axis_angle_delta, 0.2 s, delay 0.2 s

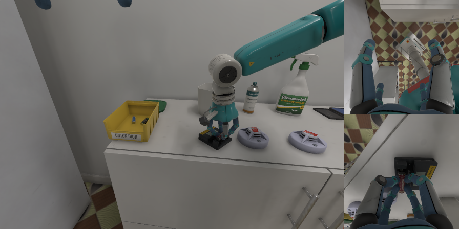R 372 -437 40, 0 -22 -98, 75 -65 15, 14, tips 0 -13 122, 15 0 122, 0 14 123, -14 0 122. L 348 -67 359, 0 0 -100, 0 -100 0, 126, tips 0 73 123, 73 0 123, 0 -73 123, -73 0 123. Camera 149 -56 312, 71 -55 -44, -61 -79 0

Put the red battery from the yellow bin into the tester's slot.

right position: 0.0 0.3 -0.3; rotation: 1.00 -0.05 -0.01 2.8; gripper: 0.0; thumb: 0.1 2.5 -1.7; index: -3.6 0.1 -3.1; middle: 0.2 -3.6 -3.2; ring: 3.5 0.1 -3.0
